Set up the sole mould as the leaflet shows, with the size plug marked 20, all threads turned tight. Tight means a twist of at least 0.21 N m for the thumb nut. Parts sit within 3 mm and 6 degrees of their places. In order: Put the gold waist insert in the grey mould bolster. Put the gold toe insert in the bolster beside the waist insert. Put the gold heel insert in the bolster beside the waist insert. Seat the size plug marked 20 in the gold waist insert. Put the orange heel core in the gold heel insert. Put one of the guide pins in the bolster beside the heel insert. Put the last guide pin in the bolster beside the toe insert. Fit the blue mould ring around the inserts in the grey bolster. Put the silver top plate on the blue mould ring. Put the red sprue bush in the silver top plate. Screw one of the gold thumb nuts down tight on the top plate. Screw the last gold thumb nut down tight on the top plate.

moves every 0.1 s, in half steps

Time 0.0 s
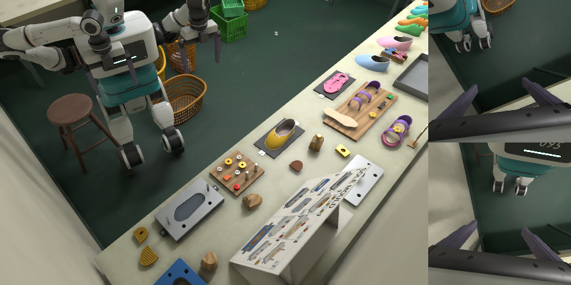C551 R399676460500600500589500546128e325623457 L478676492500600500589500546128e492626564

hold
hold
L504498501
L510496503498498499500
L518492506496496499500
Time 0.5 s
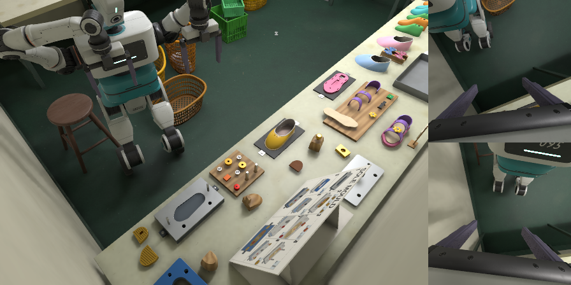C551 R399676460500600500589500546128e325623457 L480676492501600499588500547128e492626564

L525488509494496498500e500500523
L533484513494496498500e498498526
L539482515494494498500e500500530
L545482520491492498500e500504536
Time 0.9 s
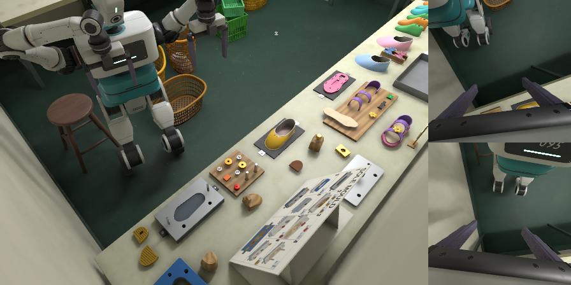C551 R399676460500600500589500546128e325623457 L488672495502600494586501551128e492626570

L552480525490492497500e501506541
L555478530490492497500e502508544
L560478533490490497500e502510547
L562480537488490499500e502516550
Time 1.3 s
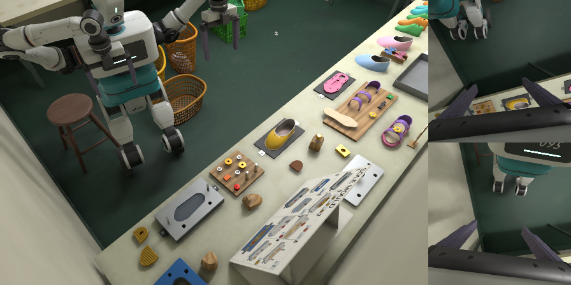C551 R399676460500600500589500546128e325623457 L498668501504599487583504556128e493628580

L566482543487490500500e503520552
L566486548487490500500e503526552
L565492553487492500500e503530552
L567496554487492500500e504536554
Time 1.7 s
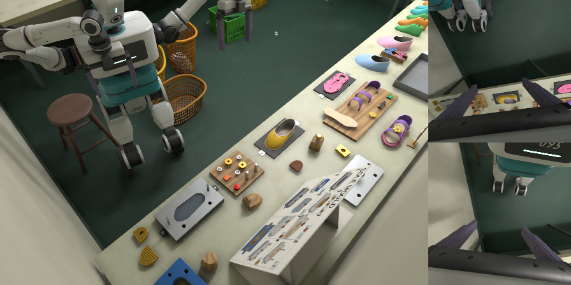C551 R399676460500600500589500546128e325623457 L515665513504597475579512561128e494634592

L566502556486494502500e507542550
L563512556486494502500e506546548
L560522553486496505500e506550542
L556528548486498505500e509554534
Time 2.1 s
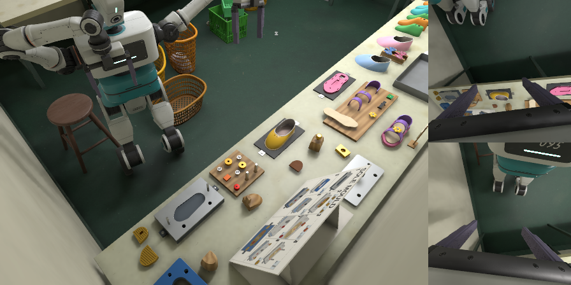C551 R399676460500600500589500546128e325623457 L528668525502593464576522561128e495645602

L552536540486502505500e512558527
L545544530488504506500e517562518
L540550520488506506500e517562511
L534554508489510504500e516558502
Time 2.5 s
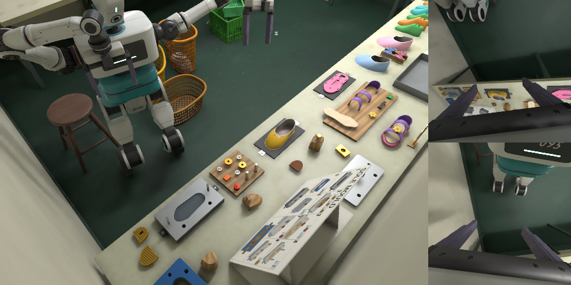C551 R399676460500600500589500546128e325623457 L538678530496589454577532555128e499659607

L528554496489514504500e519558492
L522554484492516504500e523558480
L516554469493520502500e523554470
L508550456493522500500
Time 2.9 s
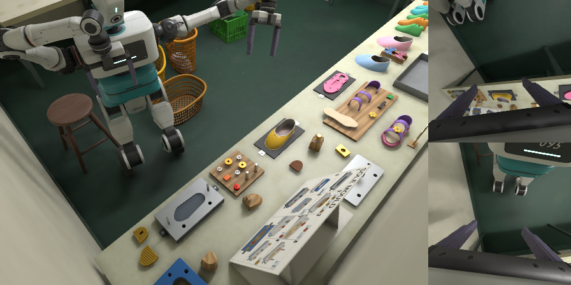C551 R399676460500600500589500546128e325623457 L542688527488586450582537543128e503672603

L503542447492524497500e524544455
Re498496499 L499532439495528494500e523532447
Re499500502 L495524431496530492500e522518441
L489516419497532488500e524512433
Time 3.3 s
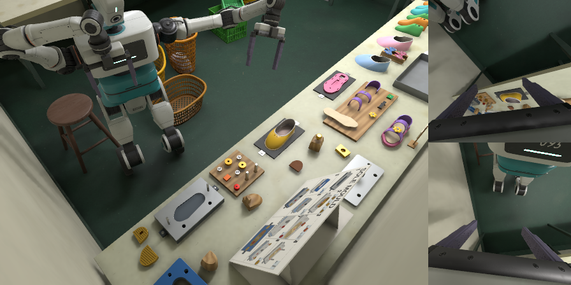C551 R399676460500600500589500546128e325623457 L542696512480584449591535522128e508679592

L485508415499534484500e522502429
Re500500500 L482500428502530484500e514488435
Re502502501 L482494441505526486500e510478445
Re500502500 L482492451510522487500e506472449
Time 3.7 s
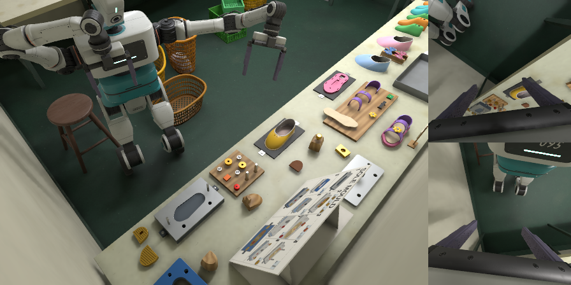C551 R399676460500600500589500546128e325623457 L538696497478588457597525501128e512677577

L484494462511516489500e502466461
L485496476513510490500e502466468
L489498489516506492500e497470478
L492498497518504493500e496466479
